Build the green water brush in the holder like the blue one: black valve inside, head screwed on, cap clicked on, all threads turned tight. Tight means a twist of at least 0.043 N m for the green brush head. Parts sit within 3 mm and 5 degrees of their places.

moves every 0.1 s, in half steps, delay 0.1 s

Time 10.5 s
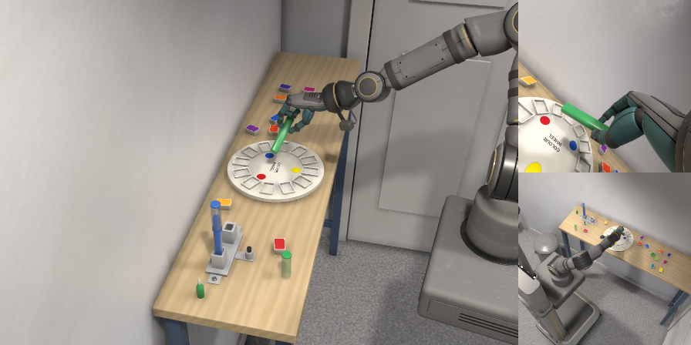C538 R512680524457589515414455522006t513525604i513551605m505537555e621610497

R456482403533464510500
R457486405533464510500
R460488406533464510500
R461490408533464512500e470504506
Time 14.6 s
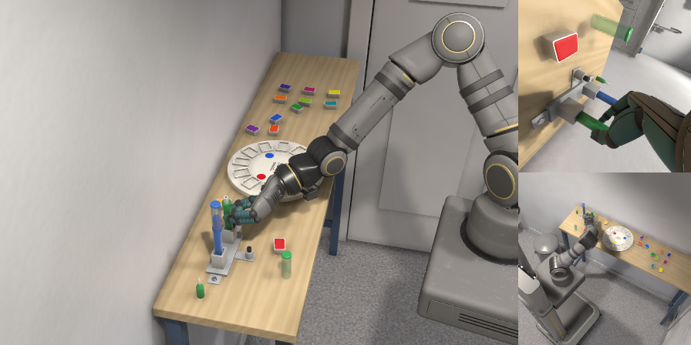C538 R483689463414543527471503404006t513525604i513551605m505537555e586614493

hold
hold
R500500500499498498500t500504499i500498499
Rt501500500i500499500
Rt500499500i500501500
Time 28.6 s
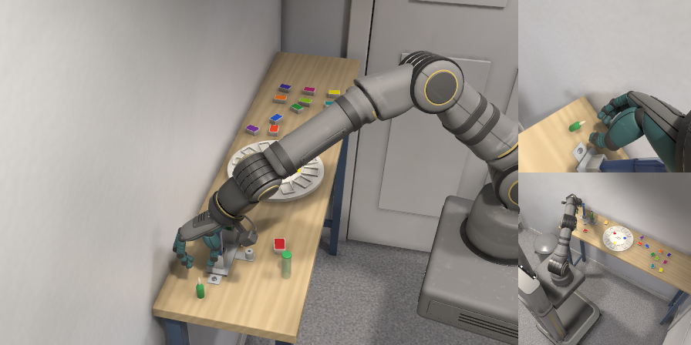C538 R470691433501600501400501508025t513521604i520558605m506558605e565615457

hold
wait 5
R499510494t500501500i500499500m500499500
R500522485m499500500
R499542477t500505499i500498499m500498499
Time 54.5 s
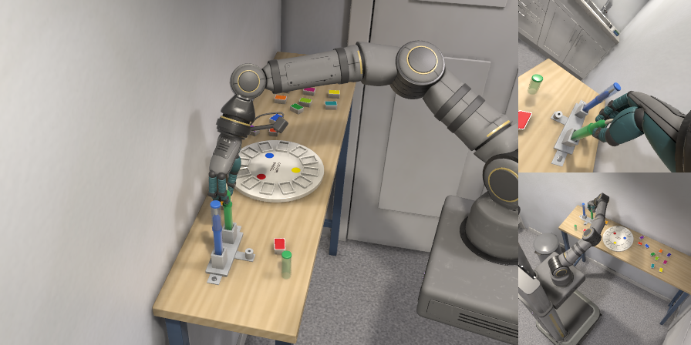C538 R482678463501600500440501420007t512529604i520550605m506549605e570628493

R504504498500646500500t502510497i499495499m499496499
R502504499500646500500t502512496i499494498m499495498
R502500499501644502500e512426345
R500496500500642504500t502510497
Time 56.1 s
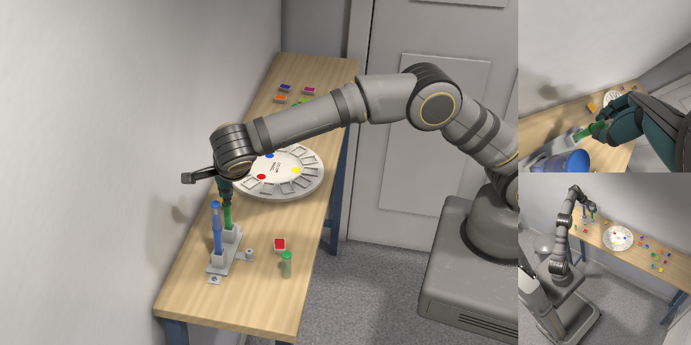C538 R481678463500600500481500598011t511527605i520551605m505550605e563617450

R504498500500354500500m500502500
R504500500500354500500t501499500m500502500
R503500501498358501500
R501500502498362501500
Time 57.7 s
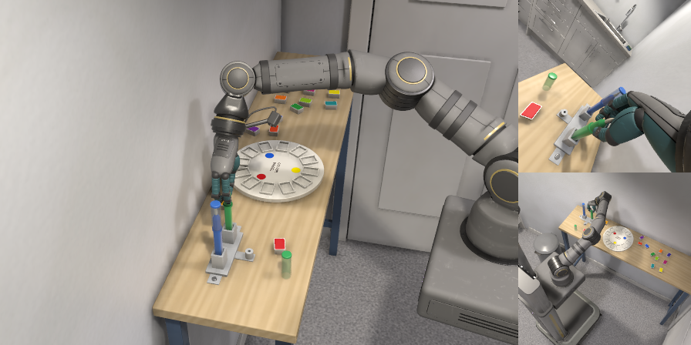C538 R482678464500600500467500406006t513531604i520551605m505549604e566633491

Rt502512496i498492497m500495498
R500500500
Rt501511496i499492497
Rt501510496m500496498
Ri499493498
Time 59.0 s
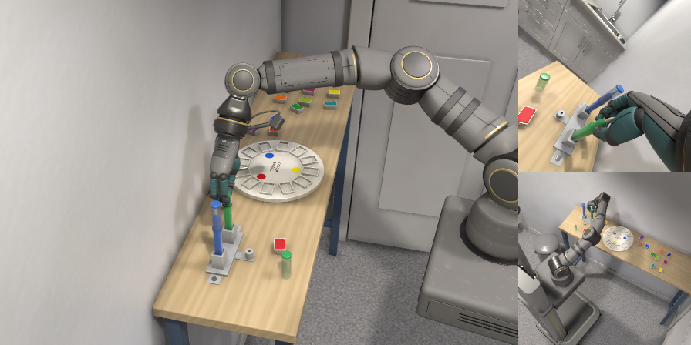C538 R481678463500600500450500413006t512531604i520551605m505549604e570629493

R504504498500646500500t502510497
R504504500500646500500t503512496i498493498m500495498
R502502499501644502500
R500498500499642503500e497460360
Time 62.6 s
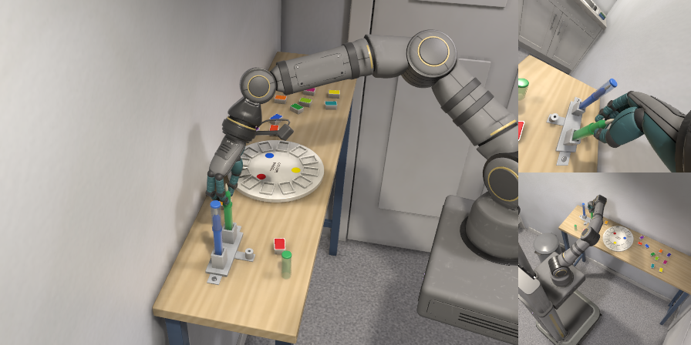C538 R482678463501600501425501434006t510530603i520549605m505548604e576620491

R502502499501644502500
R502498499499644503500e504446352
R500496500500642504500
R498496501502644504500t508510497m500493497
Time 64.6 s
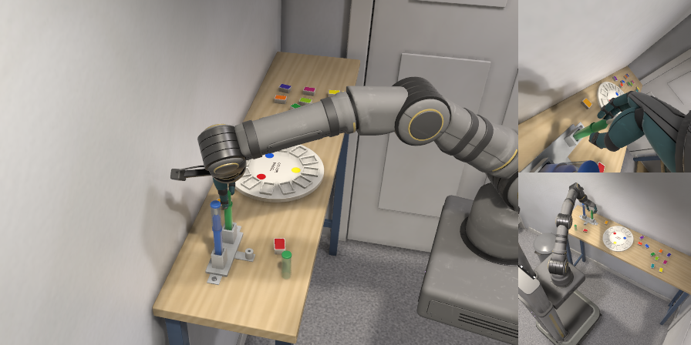C538 R482678463500600500510500600027t513520604i520559605m506560606e559622447

R501498502
R502498504
hold
hold
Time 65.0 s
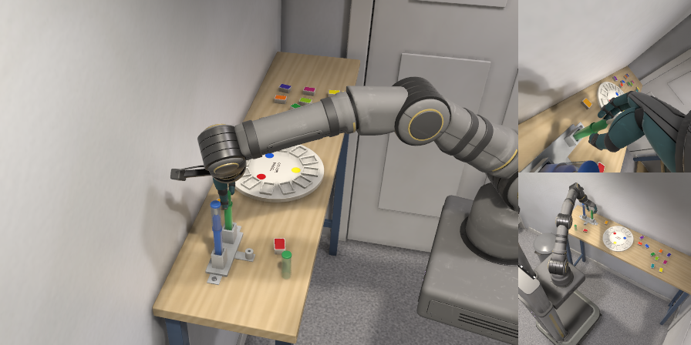C538 R482678463500600500510500600028t513519604i520560605m506560606e559622448

hold
hold
hold
hold
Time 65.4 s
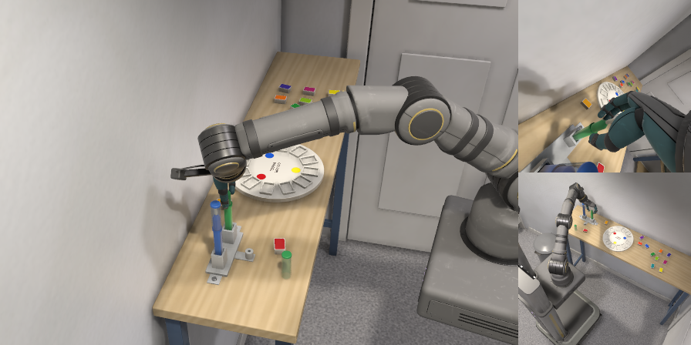C538 R482678463500600500510500600028t513519604i520560605m506560606e559622448

hold
hold
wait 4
R501482502
R503460501500498500500
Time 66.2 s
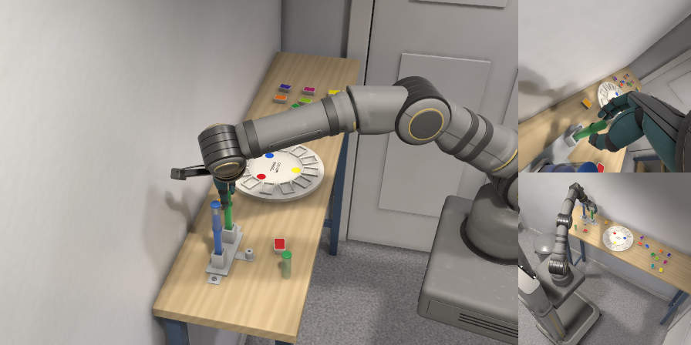C538 R482678463500600500510500600028t513519604i520560605m506560606e559622448

R509424496500492500500
R523402488500484500500
R552406469500474500500
R583432451500470500500
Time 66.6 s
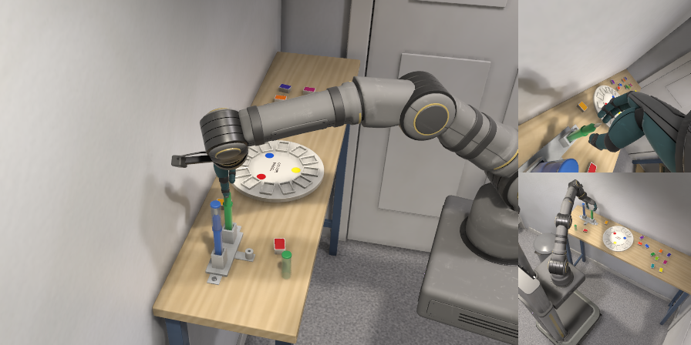C538 R483669462500600500506500600028t513519604i520560605m506560606e562619447

R603480436499470498500
R608526432499476498500
R601568435499482498500
R588594442500488500500
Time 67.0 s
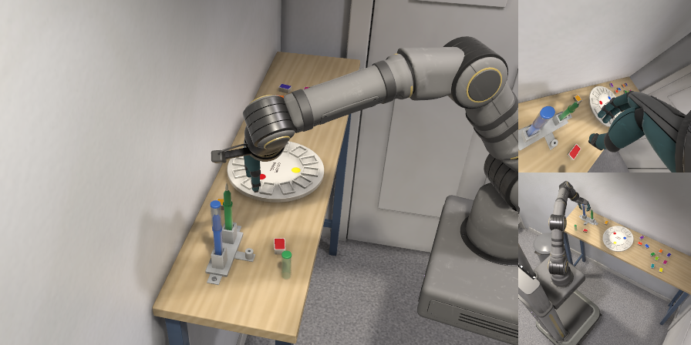C538 R497662453499600500489500599028t513519604i520560605m506560606e578604447

R575610451499490498500
R561616461499492498500
R543600473
R528574484499496498500
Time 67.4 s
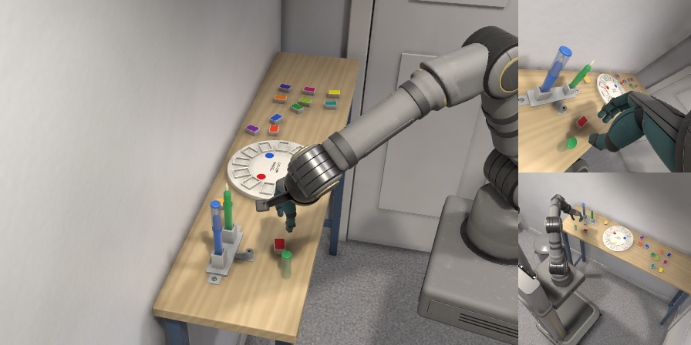C538 R511679444500600500483500598028t513519604i520560605m506560606e585600445

R514542492
hold
R500506500500500500500
R499500503
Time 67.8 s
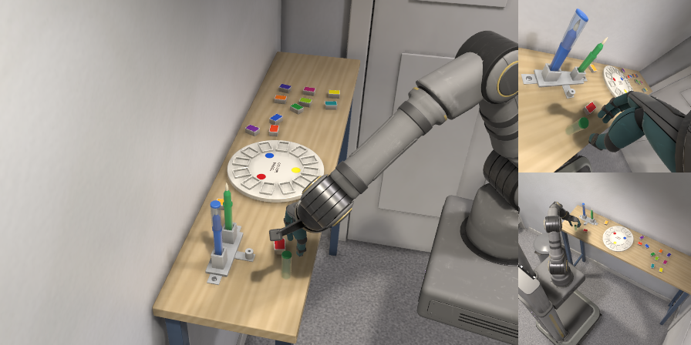C538 R514689441500600500481500598028t513519604i520560605m506560606e583601444

hold
hold
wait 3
R494502501m499499499
R485508500t500501500i500499500e484510503
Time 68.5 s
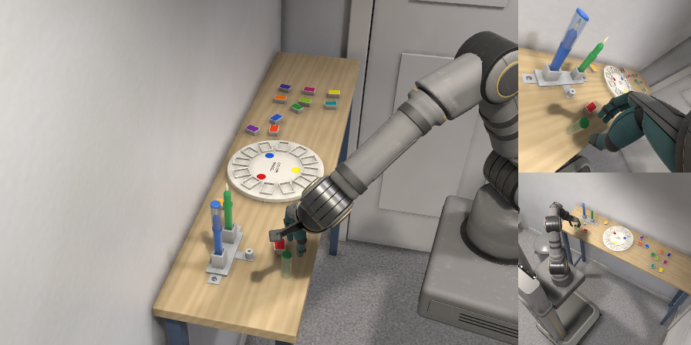C538 R514689441500600500481500598028t513519604i520560605m506560606e583601444

R475522498e471518499
R472534497e464522498
R480536498
R489530500t500502500i500499500m500498500
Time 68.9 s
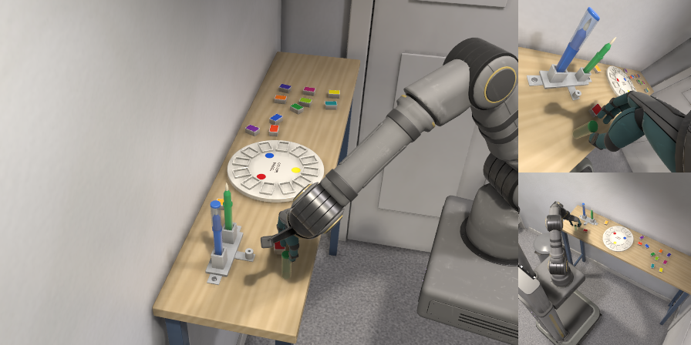C538 R510693441500600500481500598027t513520604i520559605m505559605e579604444

R496518502500498500500t500504500i500496500m500496500
R499508503500496500500t500504500m500496500
Rt500504500i500496500m500496500
Rt500504500i500496500m500496500
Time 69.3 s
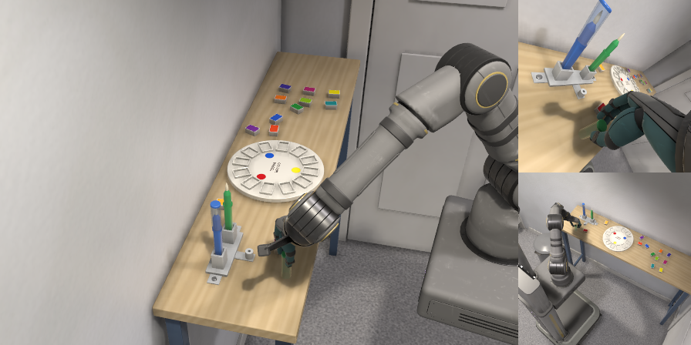C538 R509696441501600500480500598019t513523604i520555605m505556605e576606443

R501498502498502501500t500504500i500496500m500496500
Rt500504500i500496500m500496500
Rt499500500i500501500m501500500
R501500502500502500500t500504498i499499499m500499499
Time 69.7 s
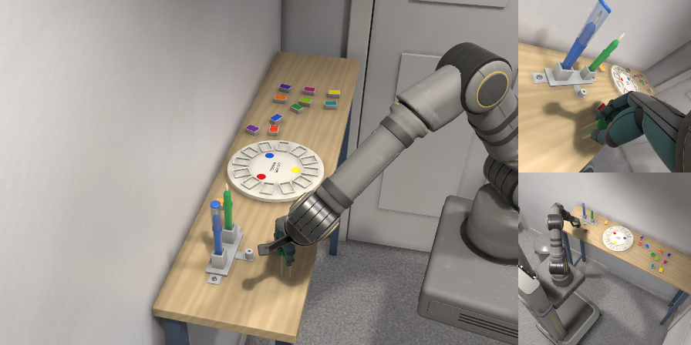C538 R509696441500600500480500598014t513525605i520552605m505552605e577605443

Rt501507498i499498499m500498499
Rt501506498
hold
hold
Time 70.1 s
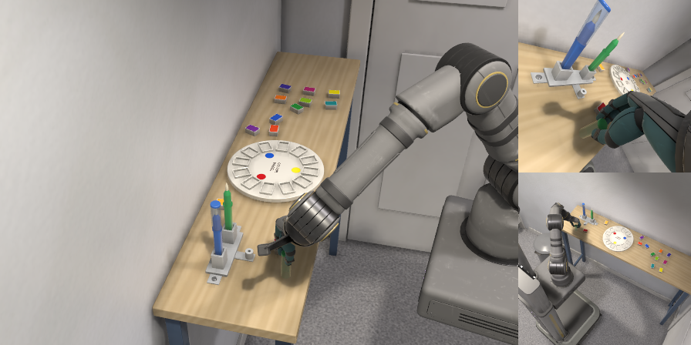C538 R510696441500600500481500598013t513527604i520553605m505552605e577606443

R499482503t500504499
R499460503500498500500
R494422507500492500500
R491392510500486500500
R483372520500482500500
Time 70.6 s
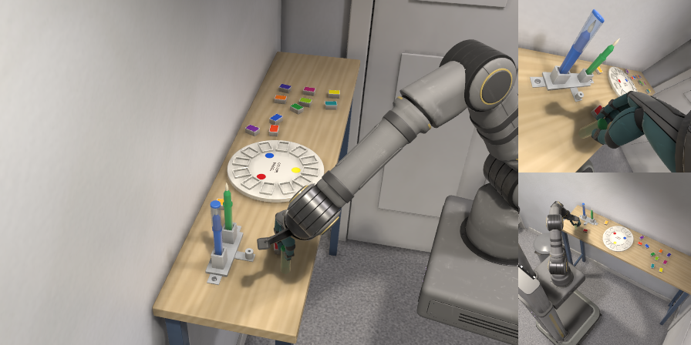C538 R509691441500600500480500598013t513527604i520553605m505552605e579604444

R474364531500480500500
R459366542500480500500
R448372551500480500500
R433388561500482500500
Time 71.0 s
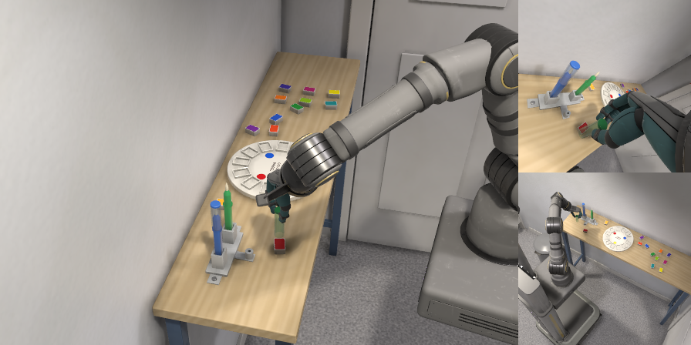C538 R505669445500600500469500595013t513527604i520553605m505552605e586599447

R420408571500482500500
R408444579500484500500t501505499m500497499
R403476579501484502500i500497499
R421508564501486502500
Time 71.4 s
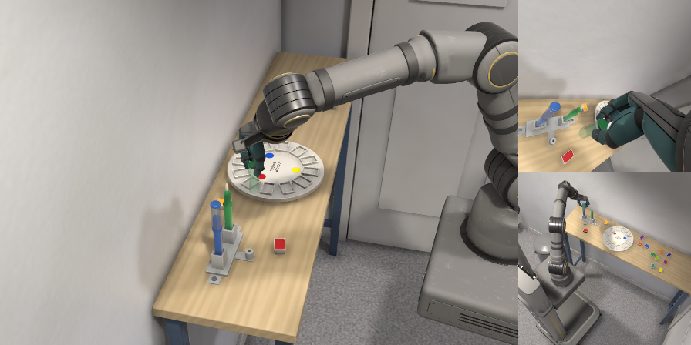C538 R491652457501600499459501591013t513527604i520553605m505552605e579603451

R445524543501490502500
R473524523
hold
hold
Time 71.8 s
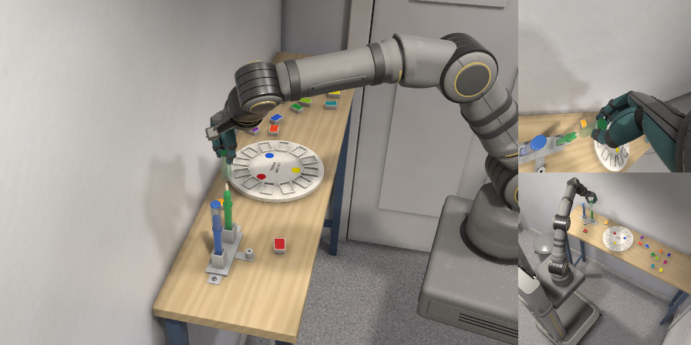C538 R482655464501600500454500589013t513526604i520552605m505552605e574606452

hold
hold
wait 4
R503510501
R505524502
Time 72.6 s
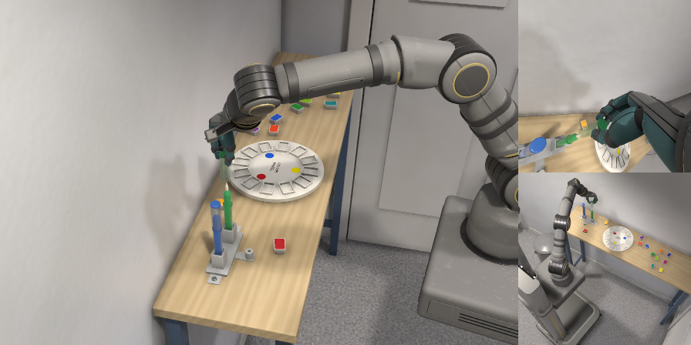C538 R482656464500600500454500589013t513526604i520552605m505552605e574606452

R503540503
R503548501
R501550502
R501544502
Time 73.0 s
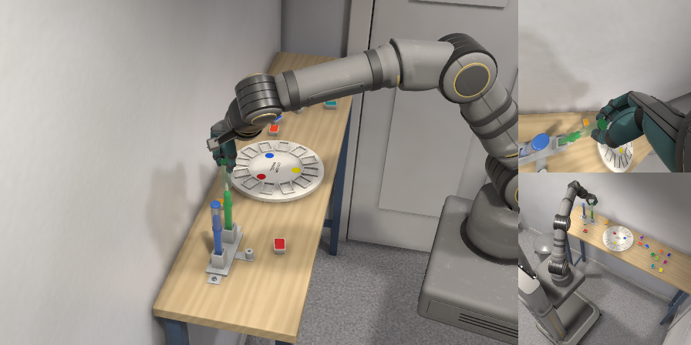C538 R482662464500600500454500589013t513526604i520552605m505552605e574606452

R501540502
R501536502
R500526500
hold
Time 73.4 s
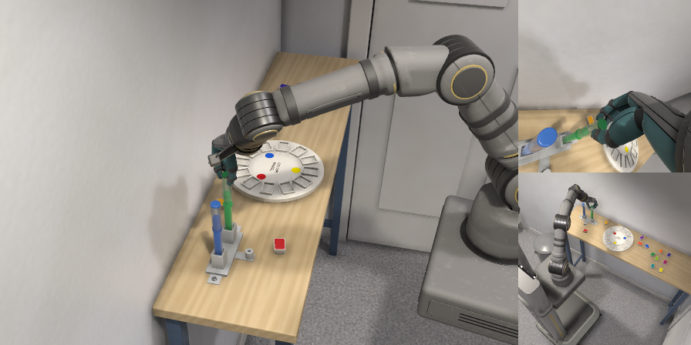C538 R482668464500600500454500589013t513526604i520552605m505552605e574607452

hold
hold
R501498502500498500500t500504499i499498500
Rt500501500i500499500m500499500
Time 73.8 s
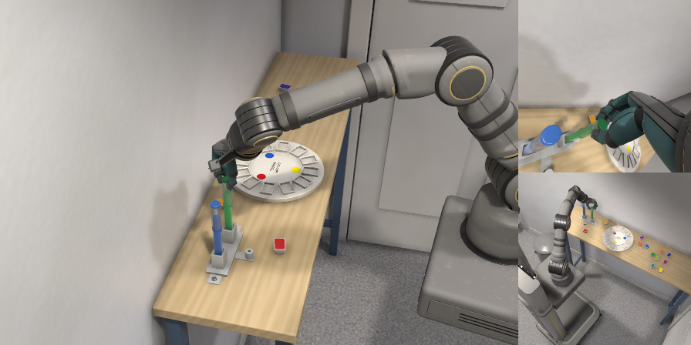C538 R482670464500600500454500589013t513526604i520552605m505552605e573607452

Rt500499500i500501500m500501500
R501496502t500499500m500502500
R501486502506500504500t500498500i500502500m500502500
R500472500514502507500t500498500i500503500m500503500
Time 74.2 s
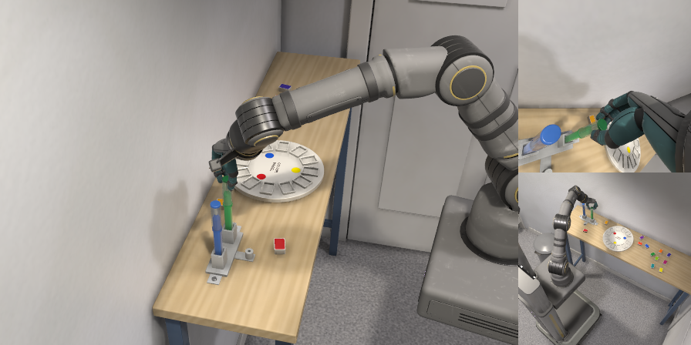C538 R482670464500600500453500588016t513525604i520554605m505553605e573607452

R502462499520502511500t500496500i500504500m500504500
R502460499520502511500m500504500
R502470499514500507500t500497500i500502500
hold
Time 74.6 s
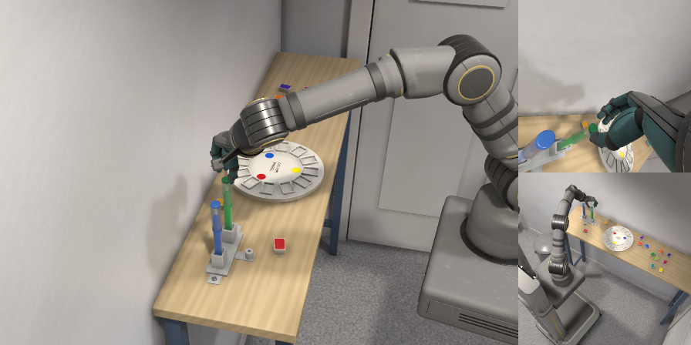C538 R482663464494599511454487588024t513521604i520558605m505558605e576605449

R501496502503500501500i500501500
hold
hold
hold
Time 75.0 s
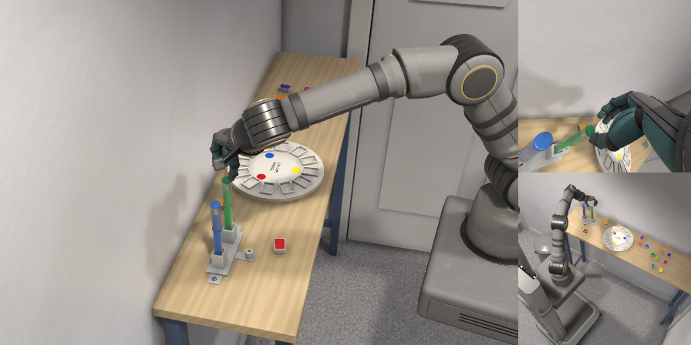C538 R482663464494599512454486588025t513520604i520559605m505558605e576605449

Rt504501500i500504501m500501500
Rt524513498i501519500m500510502
Rt540530487i502543492m500528503
Rt538544473i502550481m499553492
Rt516550464i500536481m498552484
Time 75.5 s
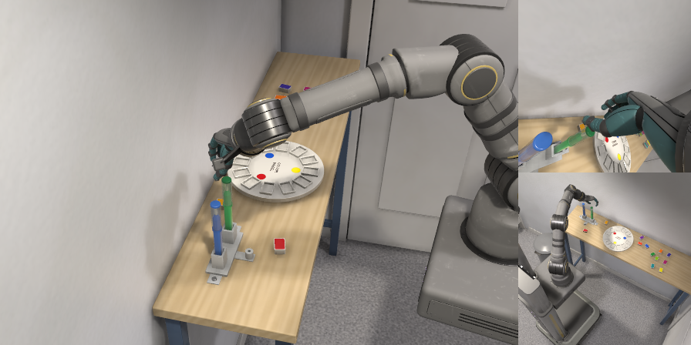C538 R482663464494599512454486588033t545538599i522590603m505578609e576605449

Rt494542469i500518486m498538479
Rt489524482m499518486
Rt495507495i499500501m500506494
Rt498495505i494481514m499483511
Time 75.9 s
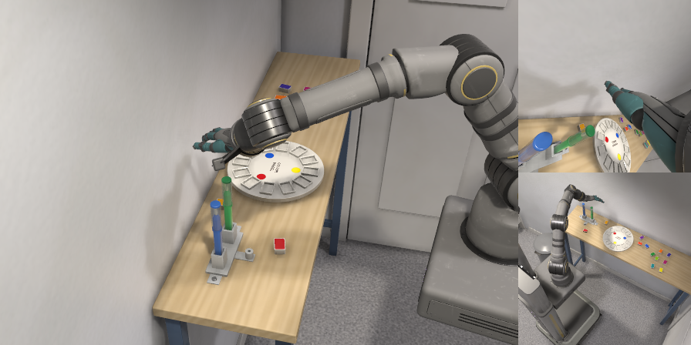C538 R482663464494599512454486588023t550585563i522617586m504626589e576605449

Rt494482510i491454522m499443516
Rt485471509i494436516m501418489
Rt475463501i498443504m502434465
Rt477468496i501466497m503468463
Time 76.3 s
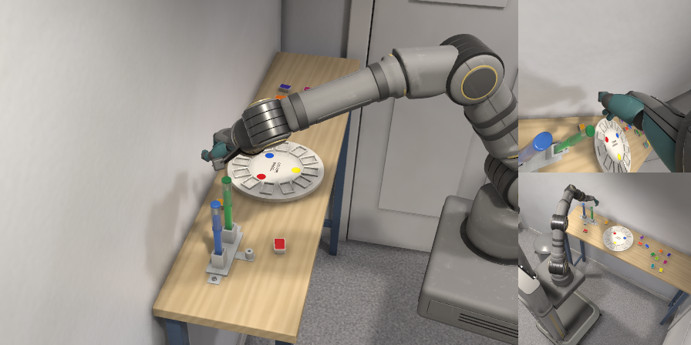C538 R482663464494599512454486588000t539564574i513564608m503553594e576605449

Rt484481496m501493481
Rt491491496m500498494
Rt497497498m500500495
R501504502503500501500t498497498i500499500
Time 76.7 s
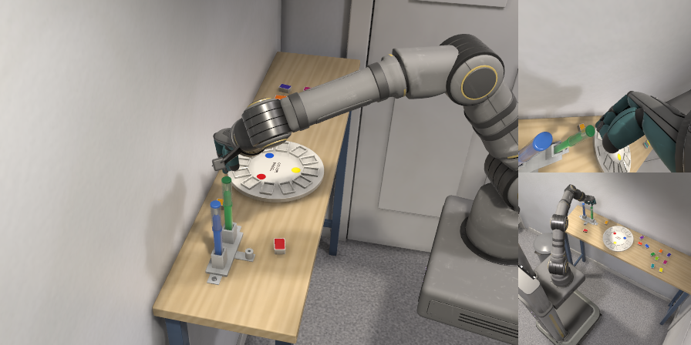C538 R482663464494599512454486588000t519539569i515541604m505536566e576605449

R500514500505500502500
R502524499
R500526500505500502500
R500524500
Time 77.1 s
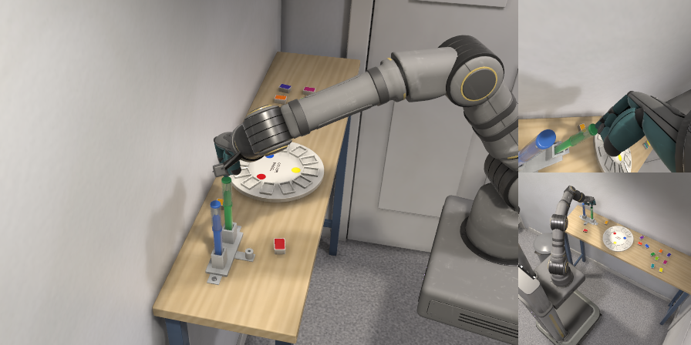C538 R482665464493599515454484587000t518537568i515540605m505537562e576605449

R500520500
R500522500
hold
Ri500501500
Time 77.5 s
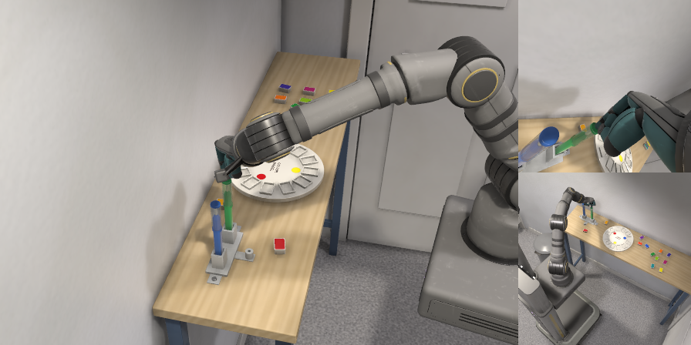C538 R482666464491598516455481587000t518537568i515539604m505537562e575606448

hold
hold
R501504502i499503501
R503486501i499504502
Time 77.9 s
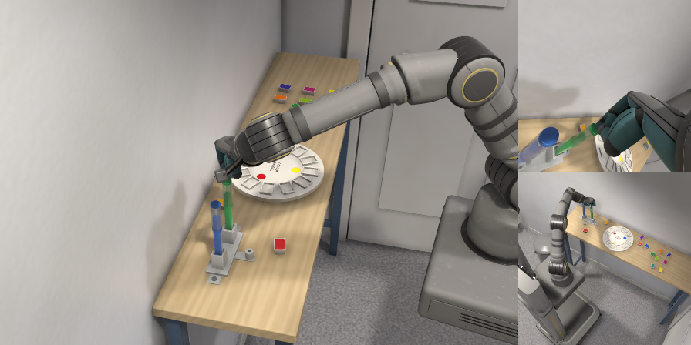C538 R482666464491598516455481587000t518537568i515538604m505537562e575606448

R514458498i499504502
R530430494
R564424486i500498499
R587440480
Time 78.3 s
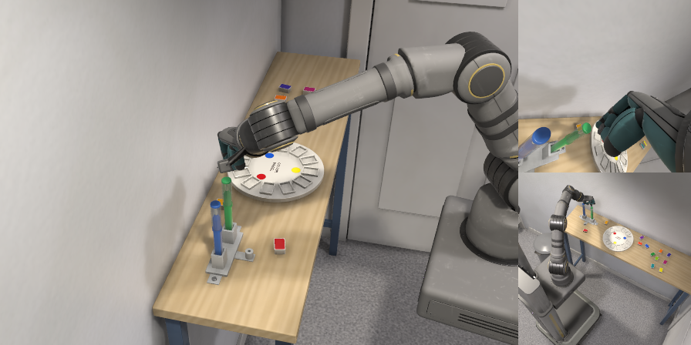C538 R485659463492598516454482587000t518537568i514542605m505537562e578604448

R585462481
R568476486
R538488492i500501501
hold
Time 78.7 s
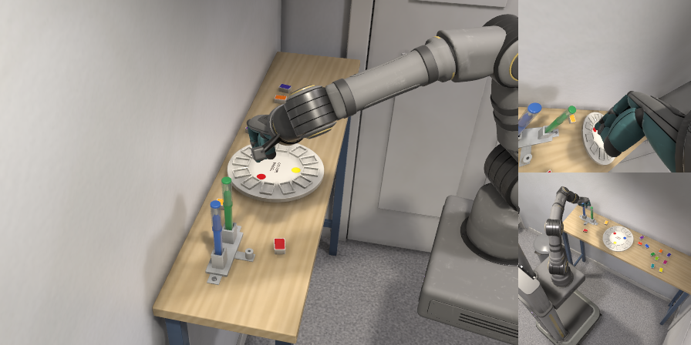C538 R498653460492598516454482587000t518536568i515538604m505537562e591597449

hold
Ri500502501
hold
hold
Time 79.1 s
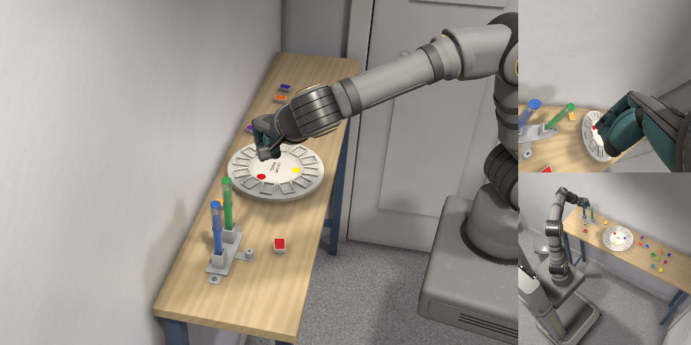C538 R499652459492598516454482587000t518537568i515540605m505537562e592597449

hold
hold
hold
hold
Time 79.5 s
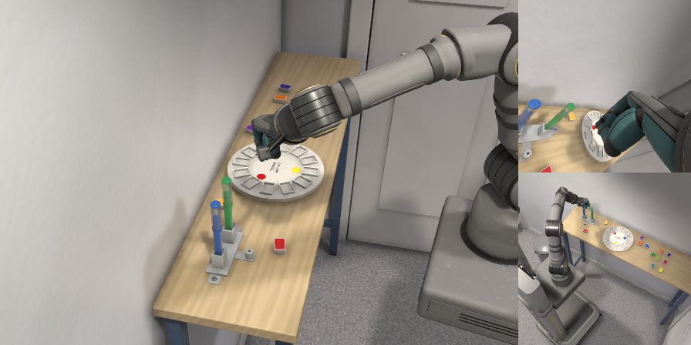C538 R499653459492598516454482587000t518537568i515541605m505537562e592597449

done
